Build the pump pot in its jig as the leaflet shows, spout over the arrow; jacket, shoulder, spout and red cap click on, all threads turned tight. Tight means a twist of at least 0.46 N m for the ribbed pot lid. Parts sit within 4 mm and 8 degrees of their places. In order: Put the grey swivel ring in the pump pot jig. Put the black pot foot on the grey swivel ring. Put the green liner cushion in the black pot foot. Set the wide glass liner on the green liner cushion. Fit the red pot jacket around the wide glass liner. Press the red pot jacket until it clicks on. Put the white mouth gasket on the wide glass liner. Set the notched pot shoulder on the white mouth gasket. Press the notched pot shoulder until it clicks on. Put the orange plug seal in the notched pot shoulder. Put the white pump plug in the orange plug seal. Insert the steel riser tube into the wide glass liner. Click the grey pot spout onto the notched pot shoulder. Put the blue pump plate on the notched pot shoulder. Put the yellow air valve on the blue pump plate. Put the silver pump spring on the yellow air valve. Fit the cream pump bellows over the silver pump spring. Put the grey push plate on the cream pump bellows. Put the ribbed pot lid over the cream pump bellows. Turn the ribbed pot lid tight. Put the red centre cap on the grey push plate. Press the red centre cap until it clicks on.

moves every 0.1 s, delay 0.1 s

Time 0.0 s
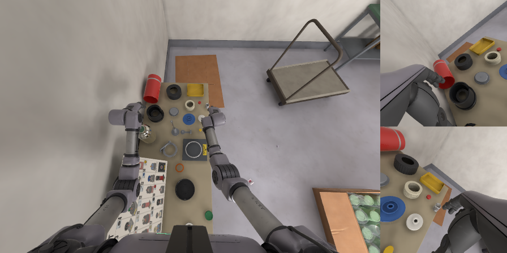C569 R535711350500600500501500600096t515488623i526605624m505606625r484606622l460602603e536637250 L422679337500600500499500400096t515512623i526395624m505394625r484394622l460398603e434646235

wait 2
Lr501511501l500502501
Lr504542494l505524507
Lr505563467l511553495
Lr504552447l512561467
Lr501524456l508540453
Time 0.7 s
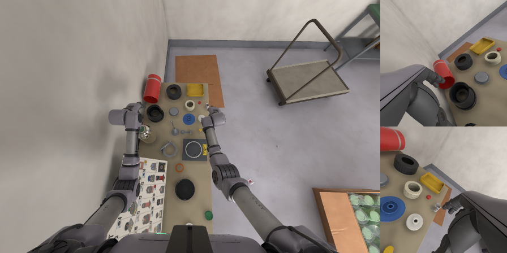C569 R535711350500600500501500600096t515488623i526605624m505606625r484606622l460602603e536637250 L422679337500600500499500400096t515512623i526395624m505394625r488436615l466423610e434646235

Lr500505478l502512465
Lr500501493l499499484
Lr500500495l500499494
R505502496500501500500 L500500494t500497501i500503501m500504500l500500496
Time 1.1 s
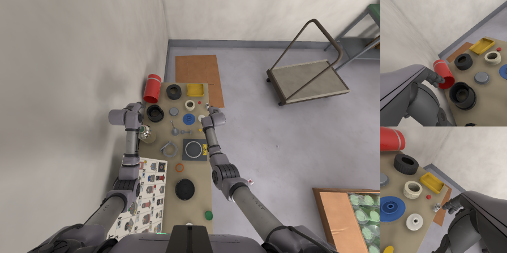C569 R535711350500600500501500600096t515488623i526605624m505606625r484606622l460602603e536637250 L422679337500600500499500400096t515512623i526395624m505394625r489461570l473463564e434646235

R514504489500502499500 L500500484t500493501i499507501m500507500
R525508479500503499500 L499501471t500490501i499510501m500510500
R535511472500504499500 L499501459t500489501i499510500m500511500
R540512469500505499500 L499500453t500489500i499510500m500511500
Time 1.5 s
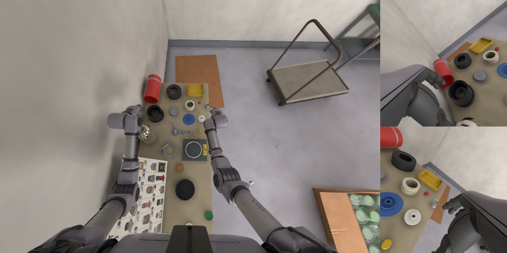C569 R541713346501600500503500600096t515488623i526605624m505606625r484606622l460602603e538640245 L422679331500600500499500400089t515506624i525402626m505400625r489460566l473463560e433648228

R542512468500505498500 L499500452t500489500i499510500m500511500
R541512468500505498500 L499500459t500489500i499511500m500511500
R540511467501505498500 L500501470t500489500i499510500m500511500
R540508466501504498500 L500500483t500489500i499510500m500511500
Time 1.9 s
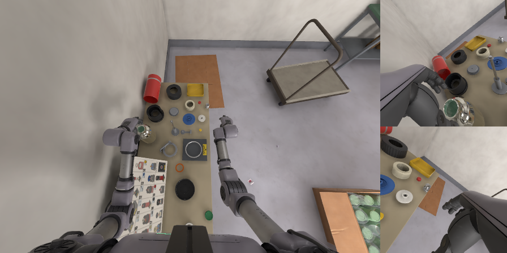C569 R558718333503600500510500599096t515488623i526605624m505606625r484606622l460602603e546647232 L422679311500600500499500400063t515492625i524415626m505414625r489460566l473463560e429649209

R539505465500504498500 L500500493t500490500i499510500m500511500
R538501463500503498500 Lt500491500i499511500m500511500
R536498461501502497500 Lt500491500i499506500m500505500
R534496459501501497500 Lt500497500i500505500m500505500
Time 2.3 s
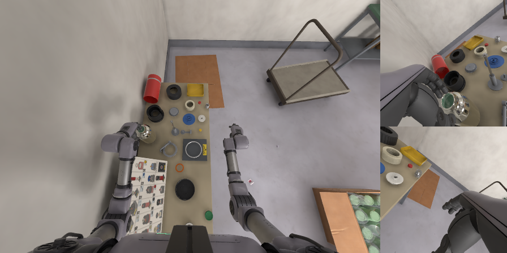C569 R575720318505600501516498599096t515488623i526605624m505606625r484606622l460602603e556650217 L422679307500600500499500400038t515480625i523427626m505428625r489460566l473463560e428649204

R533494459501501497500 Lt500496500m500502500
R530490460501500498500 Lt500497499i500504499m500503499r500500499
R526486458500498498500 Lt501490497i500506498m500505498r500500497l500500498
R521482456500496498500 Lt500499500i500500499m500501500r500500499l500499500
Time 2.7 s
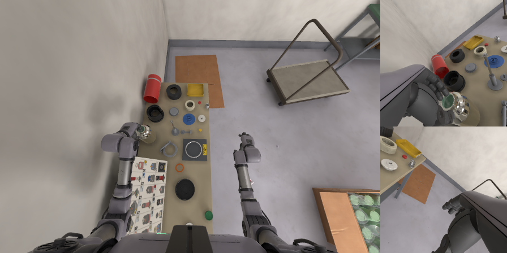C569 R590717301509600503517495598096t515488623i526605624m505606625r484606622l460602603e567649199 L422679307500600500499500400027t515475625i522433626m505432625r489460566l473463560e428649204

R515478456500495499500 Li500498501m500499501r500500501
R508475457500494500500 Li500497501l500500501
R503472458499493501500
R495471460499492502500
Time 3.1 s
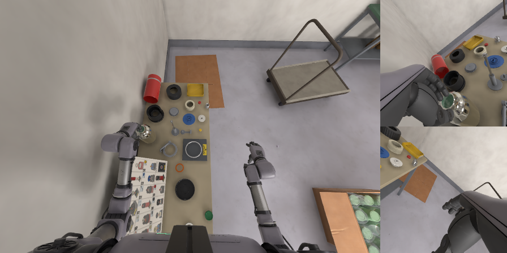C569 R597708282511599504510495599096t515488623i526605624m505606625r484606622l460602603e581641178 L422679307500600500499500400025t515473624i522433625m505433625r489460566l473462560e428649204

R488470462498491504500 L500500500
R482470464497490505500
R478469465497489506500
R480474471497491505500
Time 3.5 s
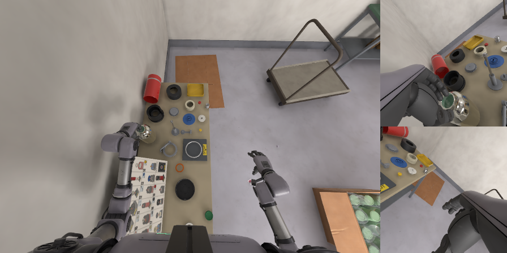C569 R592695266506600503497498600096t515488623i526605624m505606625r484606622l460602603e594626162 L422679307500600500499500400026t515473624i522433625m505433625r489460566l473462560e428649204

R484481479498493504500
R490488488499495503500
R496496495
hold
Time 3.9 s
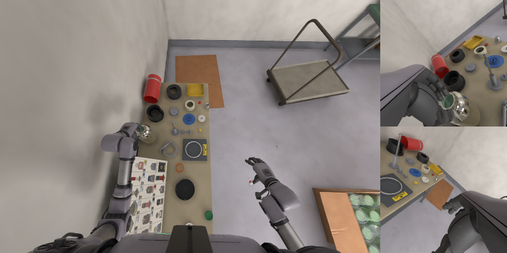C569 R585686256500600500486500599096t515488623i526605624m505606625r484606622l460602603e604613156 L422679307500600500499500400026t515473624i522433625m505433625r489460566l473462560e428649204

hold
hold
hold
hold
B502497503
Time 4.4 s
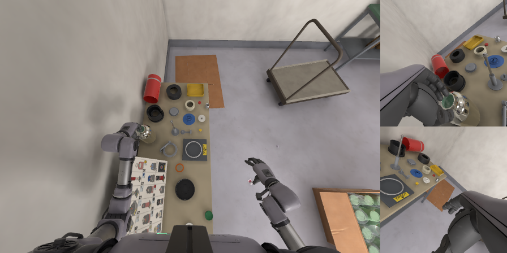C569 R585686256500600500485500599096t515488623i526605624m505606625r484606622l460602603e604613156 L422679307500600500499500400026t515473624i522433625m505433625r489460566l473462560e428649204

B505491509
B509485516
B512479521
B516473527
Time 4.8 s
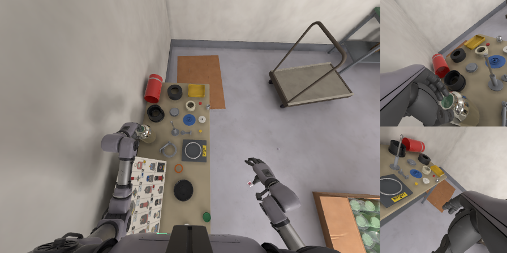C570 R587685252500600500486500599096t515488623i526605624m505606625r484606622l460602603e604612151 L425678305500600500498500400026t515473624i522433625m505433625r489460566l473462560e429648202

B520468532
B523463538
B526458543
B529454547
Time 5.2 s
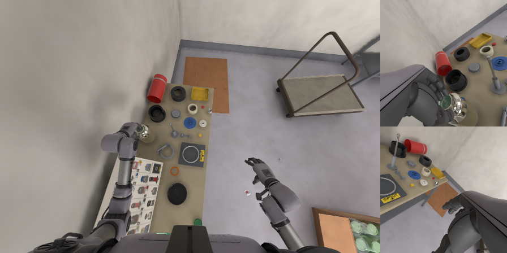C569 R592685255500600500486500599096t515488623i526605624m505606625r484606622l460602603e607612152 L429678307500600500499500400026t515473624i522433625m505433625r489460566l473462560e432648204

B531450551
B533448554
B536444558
B537442560
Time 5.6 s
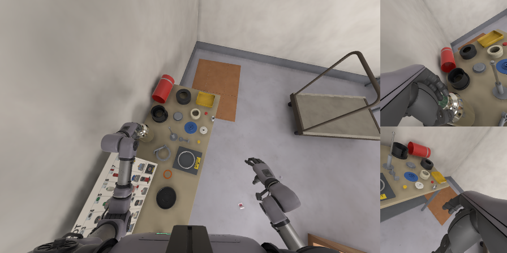C570 R588687255500600500485500599096t515488623i526605624m505606625r484606622l460602603e603614152 L425680305500600500500500400026t515473624i522433625m505433625r489460566l473462560e428650202

B539439563
B540439563
B540438564
R500499501 B540438564
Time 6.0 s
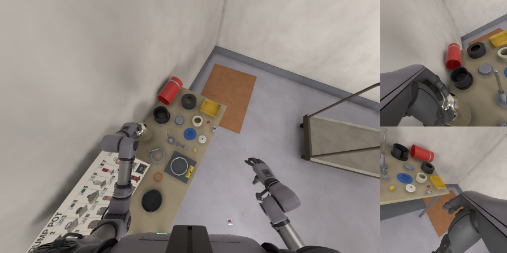C570 R586689256500600500484500599096t515488623i526605624m505606625r484606622l460602603e602616152 L423682306500600500500500400026t515473624i522433625m505433625r489460566l473462560e426652203

B540438565
B539440563
B538441561
B538441561
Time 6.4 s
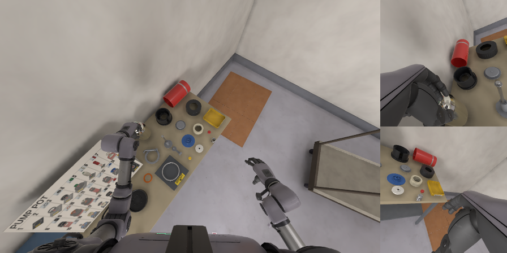C570 R590687256500600500486500599096t515488623i526605624m505606625r484606622l460602603e604614152 L427680308500600500499500400026t515473624i522433625m505433625r489460566l473462560e429650205

B535445556
B534448555
B531452551
B529454547
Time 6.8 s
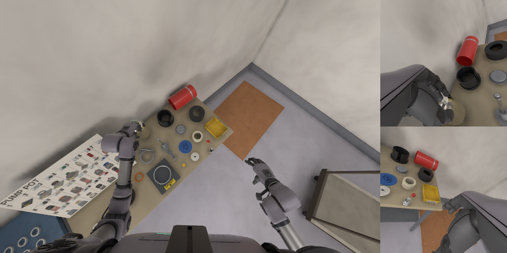C570 R582685259500600500485500599096t515488623i526605624m505606625r484606622l460602603e598611155 L419678309500600500500500400026t515473624i522433625m505433625r489460566l473462560e422647207

B525459541
B522464536
B519468533
B515474526
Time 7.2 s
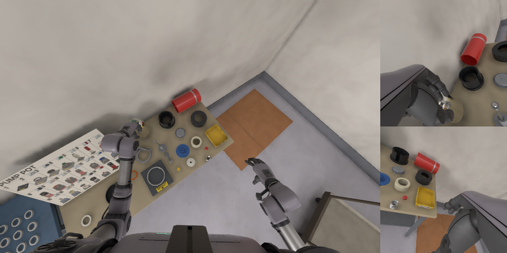C570 R587687254500600500486500599096t515488623i526605624m505606625r484606622l460602603e603613152 L425680306500600500499500400026t515473624i522433625m505433625r489460566l473462560e428649203

B512480521
B509486515
B505492509
hold
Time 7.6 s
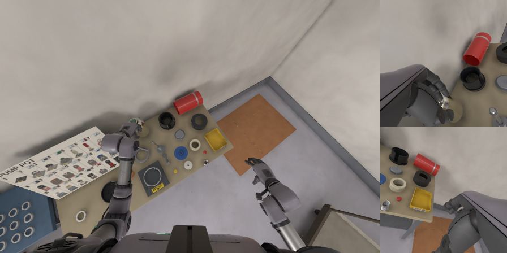C570 R587688250500600500486500599096t515488623i526605624m505606625r484606622l460602603e605614149 L425681302500600500499500400026t515473624i522433625m505433625r489460566l473462560e429651199

hold
hold
hold
hold
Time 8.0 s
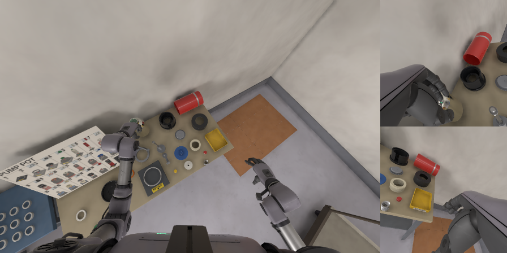C570 R587688249500600500486500599096t515488623i526605624m505606625r484606622l460602603e605614149 L425681302500600500498500400026t515473624i522433625m505433625r489460566l473462560e429651199

R500501500 L500501500
R500505500e500505500 L500505500e500505500
R500511500e501511500 L500511500e500512500
R500518500e501518500 L500518500e500518500
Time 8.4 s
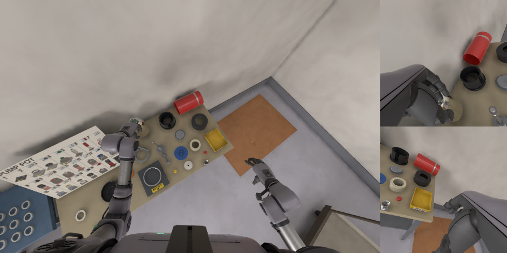C570 R586689253500600500487500599096t515488623i526605624m505606625r484606622l460602603e604615153 L424682307500600500498500400026t515473624i522433625m505433625r489460566l473462560e428651204

R500523500e497524500 L500523500e500521499
R500527500e494527499 L500527500e501521499
R500524500e496524500 L500524500e501521499
R500521500e499521500 L500521500e500521500
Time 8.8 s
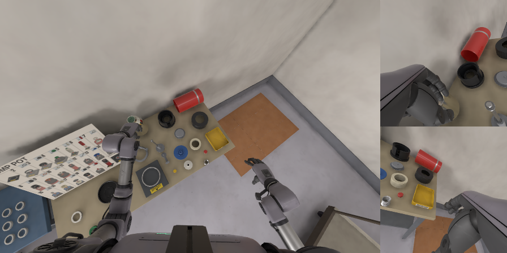C570 R585690252500600500487500599096t515488623i526605624m505606625r484606622l460602603e601615152 L423683306500600500498500400026t515473624i522433625m505433625r489460566l473462560e428650203

R500519500e501520500 L500519500e500520500
R500520500e501520500 L500520500e500520500
R500520500e501520500 L500521500e500521500
R500520500e500520500 L500520500e500520500
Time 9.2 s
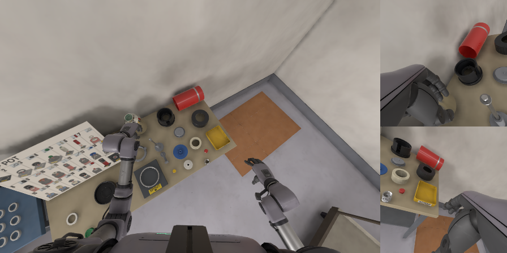C570 R585693254500600500487500599096t515488623i526605624m505606625r484606622l460602603e601618154 L423686307500600500498500400026t515473624i522433625m505433625r489460566l473462560e428653204

R500520500e500520500 L500520500e500520500
R500520500e500521500 L500520500e500521500
R500519500e501520500 L500519500e499521500
R500516500e505517501 L500516500e499521501
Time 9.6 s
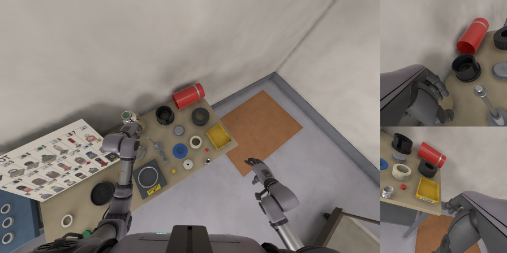C569 R584691251500600500487500599096t515488623i526605624m505606625r484606622l460602603e600616151 L422684305500600500498500400026t515473624i522433625m505433625r489460566l473462560e427651202

R500510500e507510501 L500510500e498516501
R500504500
L500500500
hold
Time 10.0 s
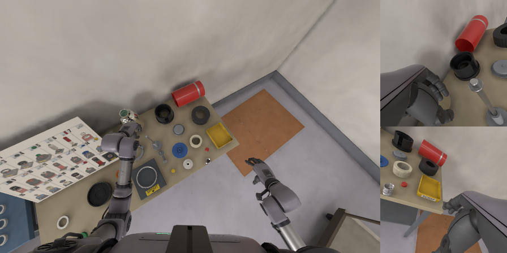C570 R587691252500600500486500599096t515488623i526605624m505606625r484606622l460602603e605618152 L425684305500600500498500400026t515473624i522433625m505433625r489460566l473462560e429654202

hold
hold
L494508498500503499500
L487516495500506499500
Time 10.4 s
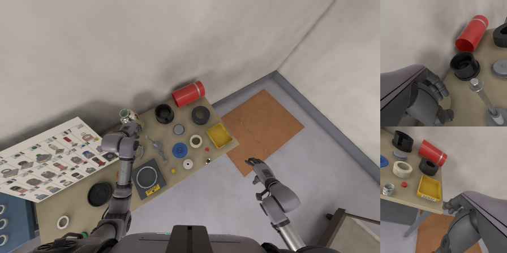C570 R587692252500600500486500599096t515488623i526605624m505606625r484606622l460602603e605618152 L424685305500600500498500400026t515473624i522433625m505433625r489460566l473462560e429654202

L478526491499509498500
L474533489499511497500
L471536489500513496500
L471536489500513496500
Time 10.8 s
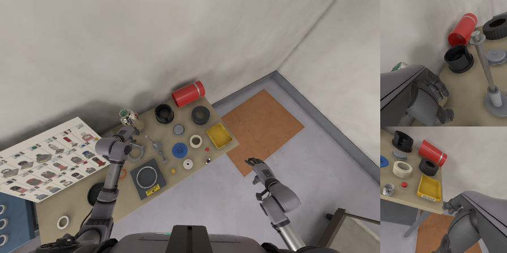C570 R587692252500600500486500599096t515488623i526605624m505606625r484606622l460602603e605618152 L415697301503600498483499401026t515473624i522433625m505433625r489460566l473462560e414650197

L474536490500511497500
L480536492500509498500
L490531495500505499500
L497524498
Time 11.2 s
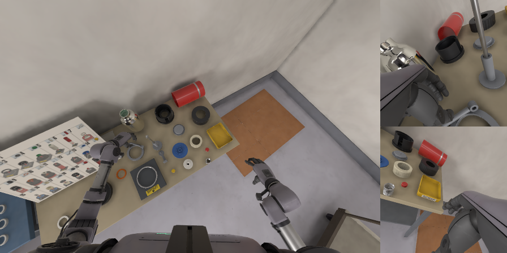C570 R587692251500600500486500599096t515488623i526605624m505606625r484606622l460602603e605618152 L405712297507600497468500405026t515473624i522433625m505433625r489460566l473462560e403644197

L501513500
hold
L499500500
hold
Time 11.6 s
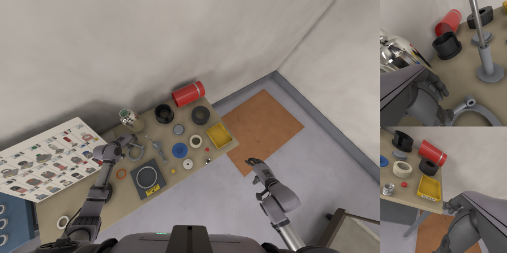C570 R587692252500600500486500599096t515488623i526605624m505606625r484606622l460602603e605618152 L405717296507600498468500405026t515473624i522433625m505433625r489460566l473462560e405646199

hold
hold
L500508500
L500516500
L501519500
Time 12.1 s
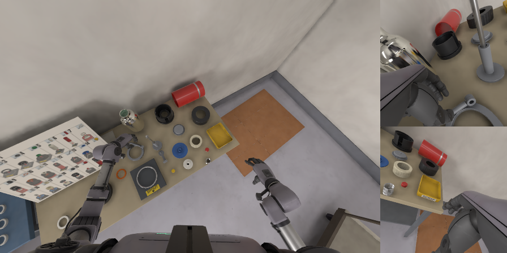C570 R587692252500600500486500599096t515488623i526605624m505606625r484606622l460602603e605618152 L405718296507600497468500405026t515473624i522433625m505433625r489460566l473462560e405646199

L501518500
L500517500
L500515500
L500509500
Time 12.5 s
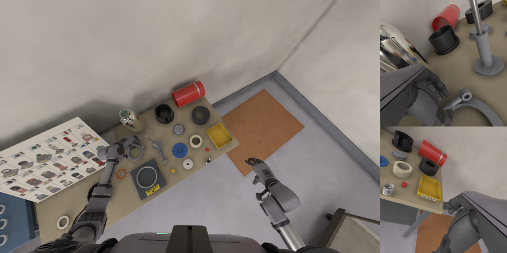C570 R587692252500600500486500599096t515488623i526605624m505606625r484606622l460602603e605618152 L405726296507600497468500405026t515473624i522433625m505433625r489460566l473462560e409648202

hold
hold
Lt500497500i500501500m500502500
Lt500494500i500505500m500505500
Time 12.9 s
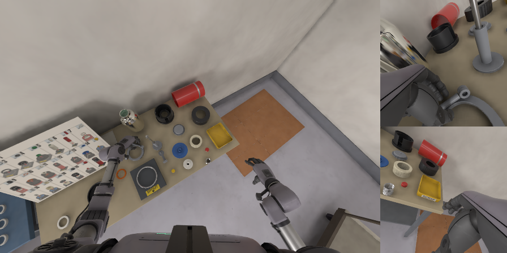C570 R587692252500600500486500599096t515488623i526605624m505606625r484606622l460602603e605618152 L405728296507600497468500405026t515473624i522433625m505433625r489460566l473462560e410648203

Lm500505500
Lt500495500i500505500m500505500
Lt500495500i500505500m500505500
Li500505500m500505500
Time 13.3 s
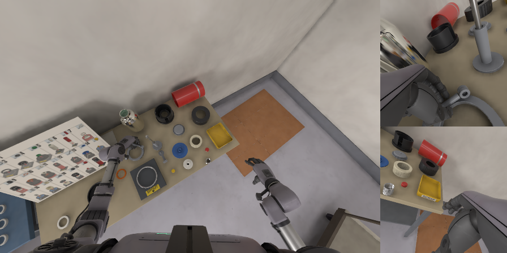C570 R587692252500600500486500599096t515488623i526605624m505606625r484606622l460602603e605618152 L405728296507600497468500405015t515468625i522438625m505438625r489460566l473462560e410648203

Lt500495500i500505500m500506500
Lt500499500i500501500m500501500
L500500500t500493498i500502499m500502498r500500499l500500499
Lt501488496i500504498m500504497r500500497l500500497
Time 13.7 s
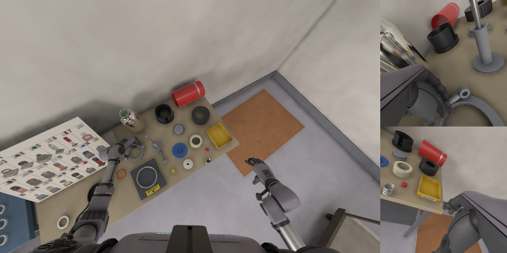C570 R587692252500600500486500599096t515488623i526605624m505606625r484606622l460602603e605618152 L405728296507600498468500405009t515466625i521441626m505442626r489460566l473462560e409648203

Lt501486495i500506498m500506497
Lr500500497
Li499508498m500507497r500500497l500500498
Lr500500497l500500498
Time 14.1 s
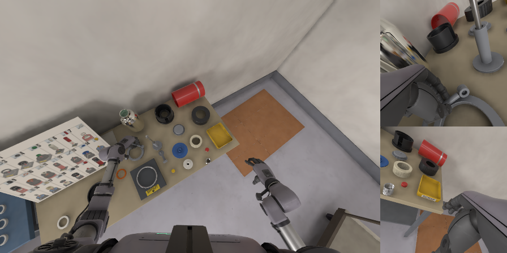C570 R587692252500600500486500599096t515488623i526605624m505606625r484606622l460602603e605618152 L405728296507600497468500405007t515463624i522441625m505442625r489460563l473462557e410648203

Lr500500497l500500498
Lr500500497l500500498
hold
L500499500r500499497l500499498
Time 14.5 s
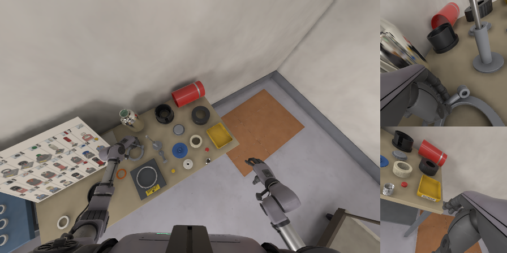C570 R587692252500600500486500599096t515488623i526605624m505606625r484606622l460602603e605618152 L405728296507600497468500405007t515464624i521442626m505442625r489460560l473462554e410648203

L500492500
L500483500
L498476501500498500500t502487496r500499499l500499499
L496474503500495500500
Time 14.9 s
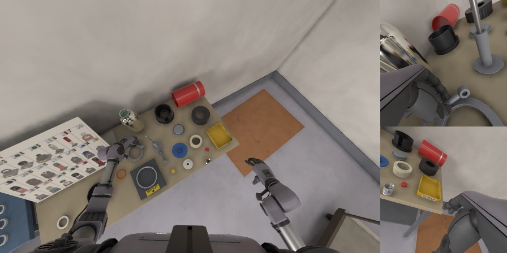C570 R587692252500600500486500599096t515488623i526605624m505606625r484606622l460602603e605618152 L405724296507600497468500405007t515464624i521442626m505442625r488459557l473462553e408648201

L491483506500490499500
L487494510500486499500m500506498r500499499l500499499
L484501512500483500500
L484502512500481500500
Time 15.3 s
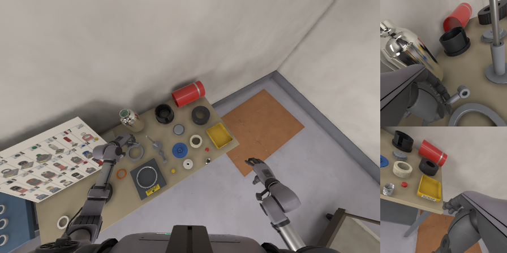C570 R587692252500600500486500599096t515488623i526605624m505606625r484606622l460602603e605618152 L402717299508600498481500402007t515464624i521442626m505442625r488458556l472461552e405646200

L484503511500482500500
L484504511500482501500
L486508510500484501500
L490514508500488501500
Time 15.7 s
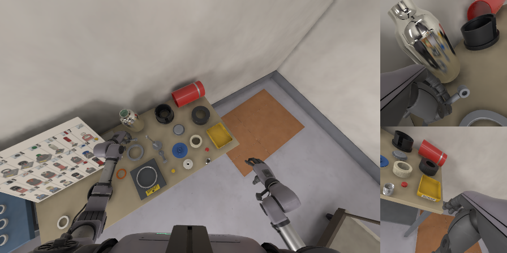C570 R587692251500600500486500599096t515488623i526605624m505606625r484606622l460602603e605618152 L394718304508600500508500400007t515464624i521442626m505442626r488457555l472460551e408648203

L494520504500493500500
L498521502
L500514500
L500505499500500501500
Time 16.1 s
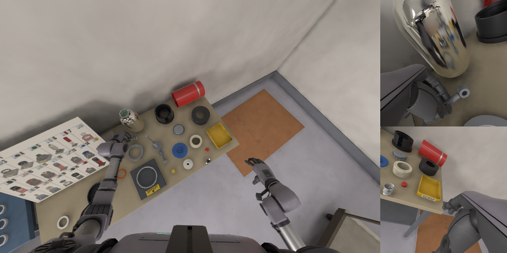C570 R587692252500600500486500599096t515488623i526605624m505606625r484606622l460602603e605618152 L392726306509600501520499402007t515464624i521442626m505442626r488457555l472460551e412650208

hold
hold
L500503501
L500507501
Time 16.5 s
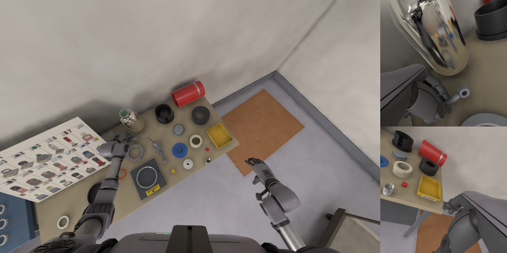C570 R587692252500600500486500599096t515488623i526605624m505606625r484606622l460602603e605618152 L392727306508600501520499402007t515464624i521442626m505442626r488457555l472460551e413650209

L500508500
L500507499
L500504500
L500502500
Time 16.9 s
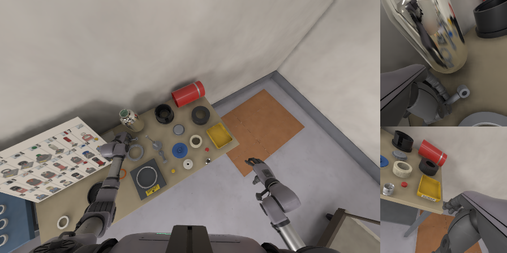C570 R587692252500600500486500599096t515488623i526605624m505606625r484606622l460602603e605618152 L392730306508600501520499402007t515464624i521442626m505442626r488457555l472460551e414650210

hold
hold
Lt501490497i500505498m500505498
Lt500497499i500502499m500502499
Lt500501500i500499500m500499500
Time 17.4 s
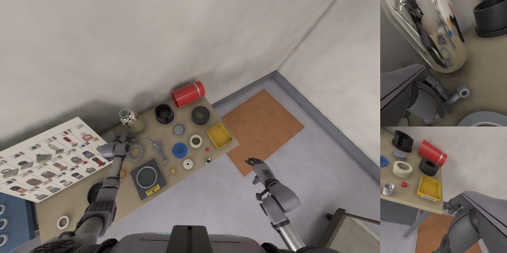C570 R587692252500600500486500599096t515488623i526605624m505606625r484606622l460602603e605618152 L392730306508600501520500402007t515464624i521442626m505442626r488457555l472460551e414650210

hold
Lt500501500i500499500m500499500
Li500499500m500499500
Lt500503500i500497500m500497500
Lt500506500i501494500m500494500r500501503l500501502
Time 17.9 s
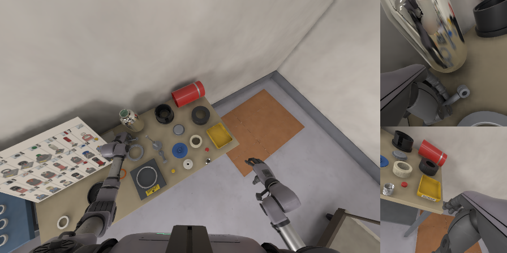C570 R587692252500600500486500599096t515488623i526605624m505606625r484606622l460602603e605618152 L392730306508600501520500402011t515466625i522440626m505441626r488457555l472460551e414650210

Lt500506500i501494500m500493500r500501505l501502505
Lr500500506l501502506
Lr500501506l500501505
Lr500501505l500500504
